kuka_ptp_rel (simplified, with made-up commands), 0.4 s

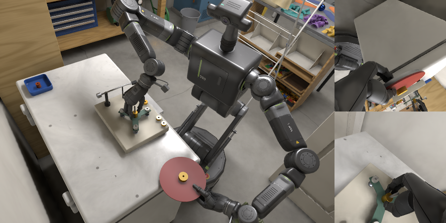R joints 134 38 -123 128 -110 69 -77, 447 -140 948, 0 2 -100, 99 -17 0, 17, tips 14 32 124, 24 63 125, 5 63 126, -10 43 55, -22 42 51. L joints 57 62 -66 75 146 -71 81, 491 254 856, 4 -97 24, -1 24 97, 10, tips 15 -35 124, 23 -59 125, 6 -60 125, -10 -43 56, -22 -41 51. Torso joints 224. Base. Camera 914 362 1756, -54 -38 -75, -67 74 10

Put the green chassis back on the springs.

R: PTP_REL {A1 -0.82, A2 -0.11, A3 -0.34, A4 0.18, A5 -1.16, A6 -0.12, A7 0.77}
R: GRIP(1.8)
R: SET_thumb({thumb_x 0.6, thumb_y -5.1, thumb_z 2.0})
R: SET_index({index_x 0.5, index_y 1.9, index_z 0.3})
R: SET_middle({middle_x 0.0, middle_y 1.6, middle_z 0.0})
L: GRIP(0.0)
L: SET_thumb({thumb_x 0.8, thumb_y -0.9, thumb_z 0.0})
